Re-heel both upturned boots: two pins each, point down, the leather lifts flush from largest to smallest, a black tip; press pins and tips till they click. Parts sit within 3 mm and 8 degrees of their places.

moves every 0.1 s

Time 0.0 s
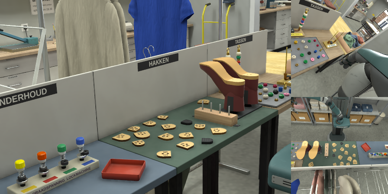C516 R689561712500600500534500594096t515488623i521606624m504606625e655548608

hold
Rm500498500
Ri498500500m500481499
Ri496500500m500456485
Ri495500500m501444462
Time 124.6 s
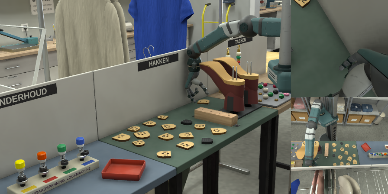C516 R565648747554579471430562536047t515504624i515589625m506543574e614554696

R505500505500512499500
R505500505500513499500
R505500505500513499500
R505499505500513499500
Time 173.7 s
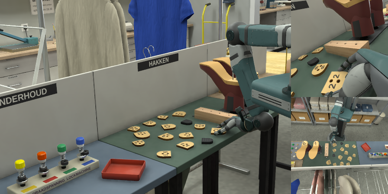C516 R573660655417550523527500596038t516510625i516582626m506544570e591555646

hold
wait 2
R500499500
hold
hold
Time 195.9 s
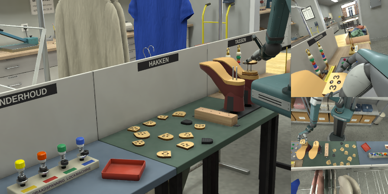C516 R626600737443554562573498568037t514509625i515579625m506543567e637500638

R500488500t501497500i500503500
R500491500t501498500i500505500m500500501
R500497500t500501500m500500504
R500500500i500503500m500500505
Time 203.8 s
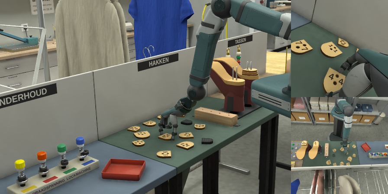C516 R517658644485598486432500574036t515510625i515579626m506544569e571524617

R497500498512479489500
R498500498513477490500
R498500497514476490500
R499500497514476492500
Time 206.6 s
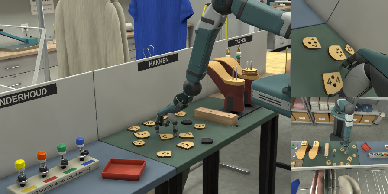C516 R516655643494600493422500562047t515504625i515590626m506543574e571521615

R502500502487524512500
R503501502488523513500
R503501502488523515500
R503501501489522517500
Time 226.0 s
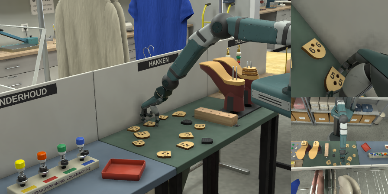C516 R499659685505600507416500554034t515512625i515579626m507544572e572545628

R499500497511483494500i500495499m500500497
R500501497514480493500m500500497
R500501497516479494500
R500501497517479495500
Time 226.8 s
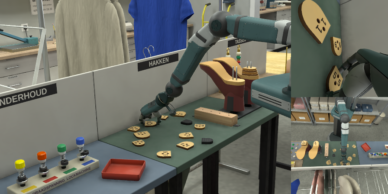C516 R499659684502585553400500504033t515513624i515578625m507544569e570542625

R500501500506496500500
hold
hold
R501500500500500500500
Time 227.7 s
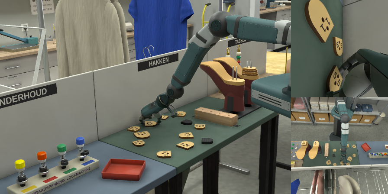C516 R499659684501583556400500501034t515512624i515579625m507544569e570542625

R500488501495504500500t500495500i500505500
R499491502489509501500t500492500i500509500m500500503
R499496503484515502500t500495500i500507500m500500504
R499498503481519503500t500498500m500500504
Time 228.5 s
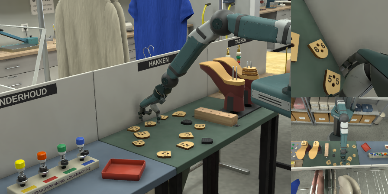C516 R499655684507599514411500545045t515505624i515588625m507544574e572541627

R501500503485523509500
R501500502487523510500
R502499502488523511500
R502500502489523513500
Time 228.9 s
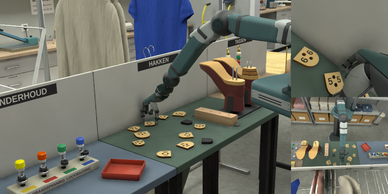C516 R499655684493600494432500573045t515505624i515588625m507544574e573541628

R502501502489523514500
R503501501490522515500
R503500501492521516500
R504501500493520518500
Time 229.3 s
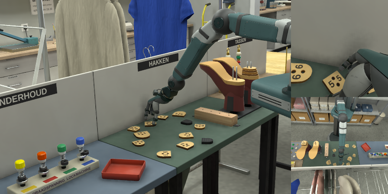C516 R499655684467593486460500592045t515505624i515588625m507544574e574540629

R503502500493519519500
R503502500494517521500
R503502499495516522500
R503503499497514523500
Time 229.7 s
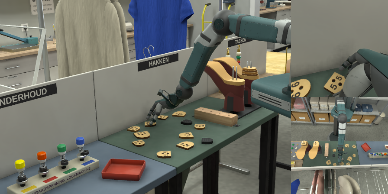C516 R499655685437577491485500599045t515505624i515588625m507544574e574542630

R503503499498512524500
R502503499499509521500
R502502499499506516500
R501501500500504511500
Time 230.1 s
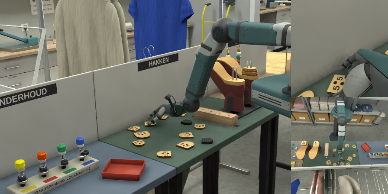C516 R499655684416555499499500600045t515505624i515588625m507544574e574550631

R501501500500502506500
hold
hold
hold
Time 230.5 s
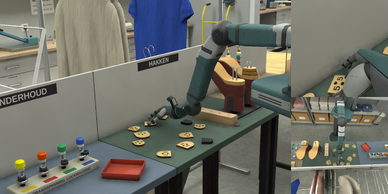C516 R499656685414550501501500600045t515505624i515588625m507544574e574552631

R500505503t500506500i500495500
R499509505
R499509504t500506500i500495500
R500508502t500505500i500495500
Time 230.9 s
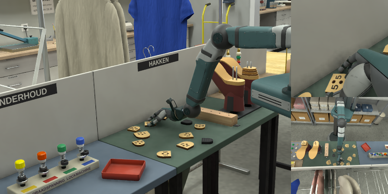C516 R499659686414550501501500600037t515511624i515583625m507544574e574555631

R501505500500500501500i500495500
R501501500t500504500i500495500
Ri500495500
Rt500504500i500495500
Rt500499500i500498500
Rt500503500i501497500
Rt500504500i501496500m500500497
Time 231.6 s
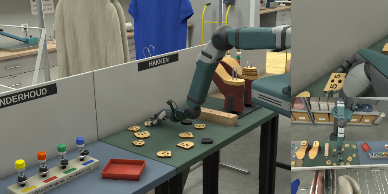C516 R499660686413550501502500600031t516514624i515577626m507544574e574556631

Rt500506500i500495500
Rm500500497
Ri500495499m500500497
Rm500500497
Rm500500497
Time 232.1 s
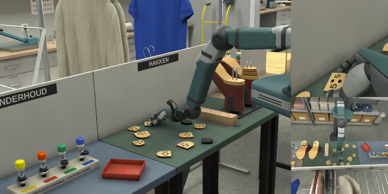C516 R499660686413550501502500600030t516515624i515577625m507544569e574556631

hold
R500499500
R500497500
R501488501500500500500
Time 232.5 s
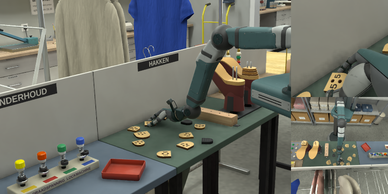C516 R499659686413550501502500600030t515515625i515577625m507544567e574556631

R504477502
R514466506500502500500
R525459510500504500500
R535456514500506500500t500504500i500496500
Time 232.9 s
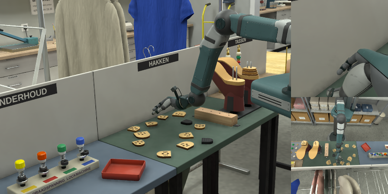C516 R507643689413550505506500600023t516520624i516572625m507544567e577542632

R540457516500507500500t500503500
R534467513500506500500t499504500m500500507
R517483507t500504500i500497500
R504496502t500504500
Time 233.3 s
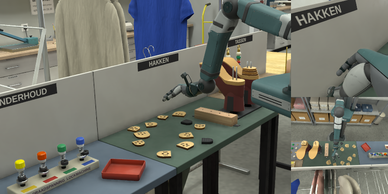C516 R518632694414550511512500599017t515524624i516569625m507543573e584527634

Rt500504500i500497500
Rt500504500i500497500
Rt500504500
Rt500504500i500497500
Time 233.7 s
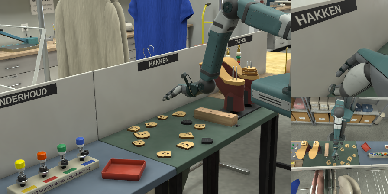C516 R518632694414550511513500599012t516528624i516566625m507544574e584527634

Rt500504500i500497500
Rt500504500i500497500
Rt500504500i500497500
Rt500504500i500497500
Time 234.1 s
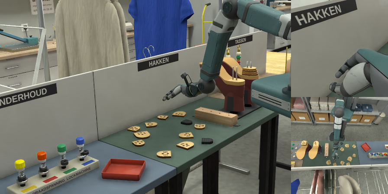C516 R518632694414550511513500599005t516533624i516562625m507544574e584527634

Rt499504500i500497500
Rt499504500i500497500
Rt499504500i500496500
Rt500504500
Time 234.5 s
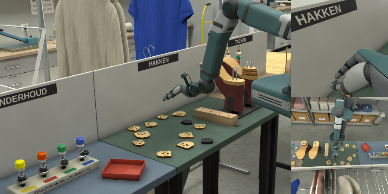C516 R518632694414550511512500599000t515537624i516559625m507544574e584527634

R500499500t500496500i499505500
R498493499500499498500t500480500i499518500
R495488497499498495500t500468500i499529500
R487499493499494488500
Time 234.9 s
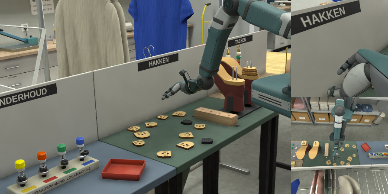C516 R516630693417555508510500600030t515517625i515579626m507544574e584524633

R479516489499489482500i500514500
R472528486500486478500
R470532485501483477500
R473534485502484480500t500499500
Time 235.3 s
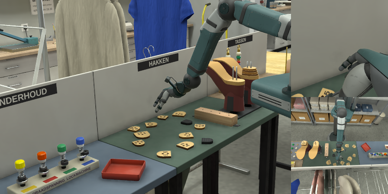C516 R505643686438578492488500599045t515506624i515588626m507544574e579528630

R478534488502486485500
R486529492502491491500
R494520497
R499510499
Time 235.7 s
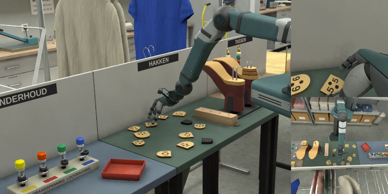C516 R501654683449585488477500597045t515506625i515588626m507544574e575538629

hold
R500500500500500500500
hold
R500500501
R500504501
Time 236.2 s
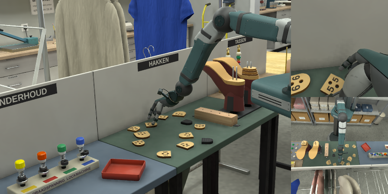C516 R501655683448585488477500597045t515506625i515588626m507544574e575539630

R501509500
R500510500
R500509500
R500505500
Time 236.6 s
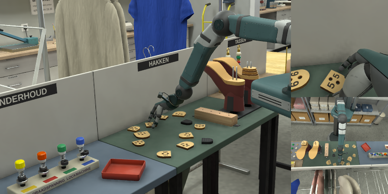C516 R501659683448585488477500597045t515506625i515588626m507544574e574542630

hold
hold
R501501500t500504500i500496500
hold
Ri500496500
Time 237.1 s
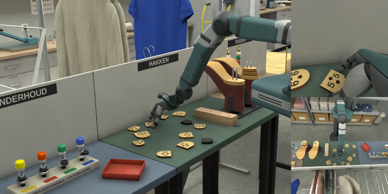C516 R501659683448585488477500597041t516508625i515585626m507544574e574543630

Rt499504500i500496500
Ri500496500
Rt499504500i500496500
Rt499504500i500495500
Ri500495500
Rt499504500i500495500
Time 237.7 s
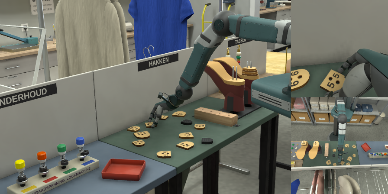C516 R501659683448585488477500597034t516512625i515578626m507544574e574543630

Ri500495500
Rt499504500i500494500
Rt500504500i500494500
Rt500503499i500497499m500500499
Rt500504499i500497499m500500497
R500501500500501501500t500506499i501495499
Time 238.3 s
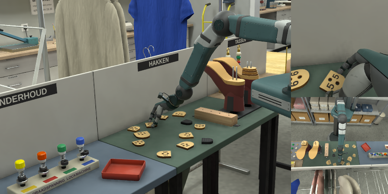C516 R501659683448585488477500597032t516513624i515575625m507544573e574543630

R501500500499503504500i500495500m500500497
R501500500499505507500m500500497
R501500500498506509500
R502501499498506509500
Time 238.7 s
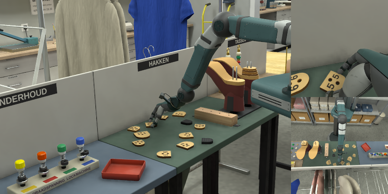C516 R501659683440579490483500599031t515513624i515575626m507544570e574544630

R502501500499505508500
hold
R500500500500501502500
hold
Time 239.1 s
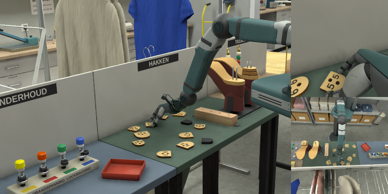C516 R501659683434575492488500599031t515513624i515575626m507544569e574545631

hold
hold
Rt500503500i500497499
R500498500t500501500i500499500
R500493500499501502500t500498500i500502500
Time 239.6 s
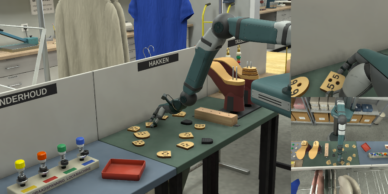C516 R501658683434574492488500599031t515513624i515575626m507544569e574545630

R500490499499503505500t500496500i500504500
R500493499499505511500t500491500i500512500m500500501
R500499499499507517500t500491500i501513499m500500503
R500503499499507517500t500496500i501509499m500500504
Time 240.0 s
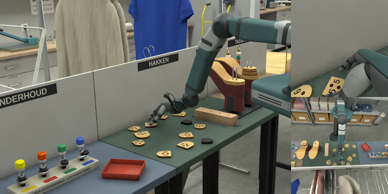C516 R500655683423563497495500600044t515506624i515585626m507544570e574546630

R500502499499505515500i500503500
R500501499500503510500m500500502
R500501499500501505500
Ri500499500
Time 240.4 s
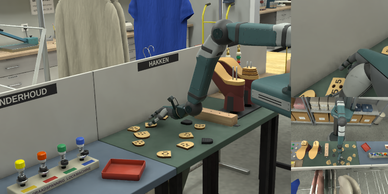C516 R500656683414551500500500600046t515505624i515589626m507544573e573551631

R500500500500500501500
Rm500500501
hold
R500501500
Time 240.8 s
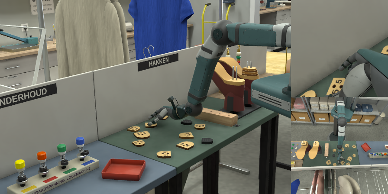C516 R500656683413550501501500600046t515505624i515588626m507544574e573551631

R500505499
R500508498
R500509499
R500508500
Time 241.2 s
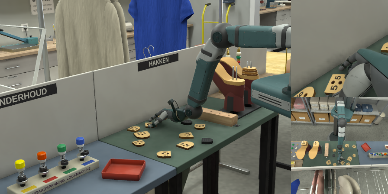C516 R500659682413550500500500600046t515505624i515588626m507544574e573554631

hold
R500501500
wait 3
R500501500
hold
hold
Rt500506500i500496500
hold
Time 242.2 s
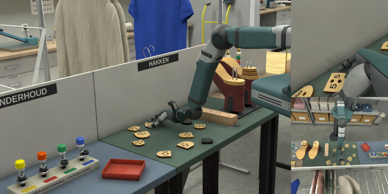C516 R500660682413550500500500600045t516506624i515588626m507544574e573555631

Ri500496500
Rt499505500i500495500
Rt499504500
Rt499504500i499495500
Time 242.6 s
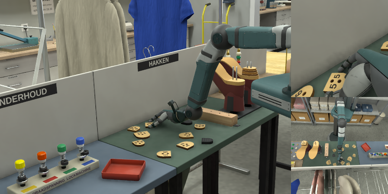C516 R500660682413550500500500600035t516513624i516582626m507544574e573555631

Rt499504500i499495500
hold
Rt500504500i500495500
Ri500495500
Rt499499500i500499500
Rt499503500i500496499m500500498
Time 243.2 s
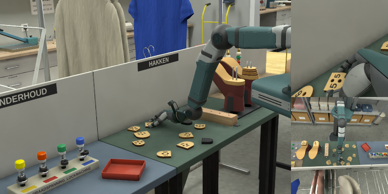C516 R500660683413550500500500600031t516515624i515578626m507544574e573555631

Rm500500497
Rt499505499i500495499
Rt499505500m500500497
hold
Rm500500497
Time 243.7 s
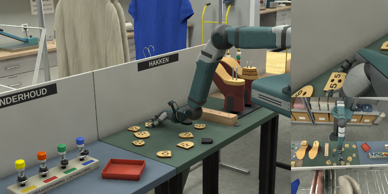C516 R500660682413550500500500600030t516516624i515577625m507544571e573555631

hold
R500500500
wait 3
R500499500
hold
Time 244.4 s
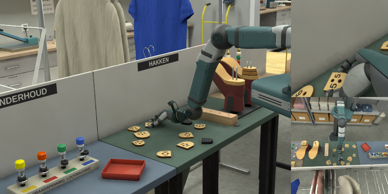C516 R500659682413550500500500600030t516516625i515577625m507544568e573555631

R500497500
R501488501
R503477502
R514466506500502500500
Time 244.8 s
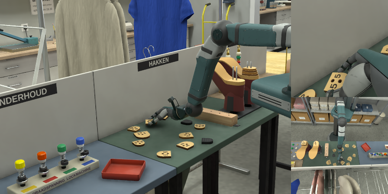C516 R500654683413550501501500600030t515516625i515577625m507544568e574550631

R526459510500504500500
R535457515500506500500
R540458517500507500500
R543459518500508500500
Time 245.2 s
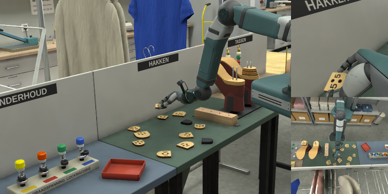C516 R514637689414550508509500600030t515516625i515577625m507544568e581531633

R544459519500508500500
R543459519500508500500
R544458519500508500500
R544459519500508500500
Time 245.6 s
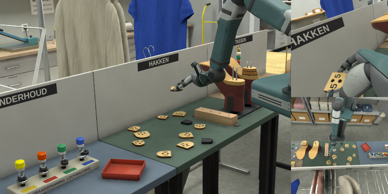C516 R533618697415550518521500598030t515516625i515577625m507544568e593513633

R544459519500508500500
R544459519500509500500
R544460519500509500500
R545462520500509500500
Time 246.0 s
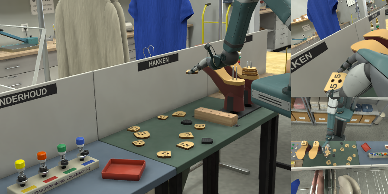C516 R552601705418550529533500594030t515516625i515577625m507544568e607498628

R547466521500510500500
R552477523500511500500t501504499m500500499
R555488524500511500500
R557496525500512500500
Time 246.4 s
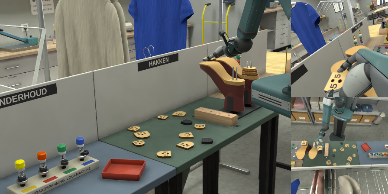C516 R571591713423550539546500589030t515516624i515577625m507544568e618491625

R558500526500512500500
R559502526500512500500
R558502525500511499500
R559502525500511499500
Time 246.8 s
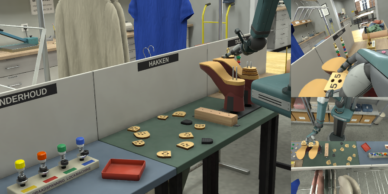C516 R599591726432550553562500579030t515516624i515577625m507544567e627492629

R558502525501511500500
R555504523501510500500
R548508520500509500500
R531512513500506500500
